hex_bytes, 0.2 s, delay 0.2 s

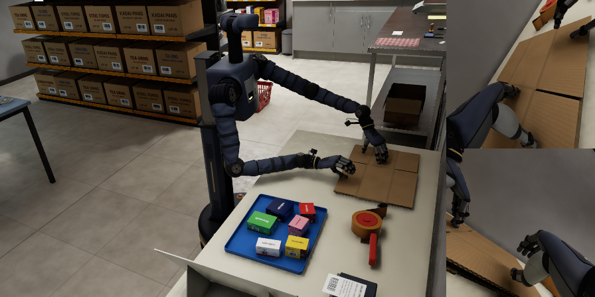R 480 969 1398, 72 57 -40, 50 -82 -28, 36, tips 15 22 124, 21 72 125, 4 72 125, -12 73 122, -27 75 109. L 642 1001 1570, 2 100 -3, -36 3 93, 96, tips 15 12 123, 21 -105 124, 4 -108 125, -13 -107 122, -27 -102 103. Base. Camera 1786, -4 49 87, 100 9 0

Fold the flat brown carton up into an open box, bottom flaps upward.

7F773B7C79E580D7F0A07800800800800800800800800800800800800800800800800800800800800800171800800800800800800800800800800800800800800800800800800
